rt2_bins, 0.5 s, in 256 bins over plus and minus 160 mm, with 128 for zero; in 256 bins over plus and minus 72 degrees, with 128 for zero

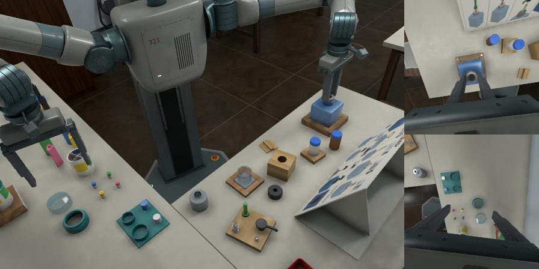R 438 -453 259, 0 0 -100, 0 -100 0, 128. L 448 443 129, 0 0 -100, 24 -97 0, 34. Base. Camera 1116 -310 833, -70 26 -67, 44 89 -11

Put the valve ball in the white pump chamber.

0 128 128 128 128 128 128 0 129 126 134 129 128 129 163 128 128 128
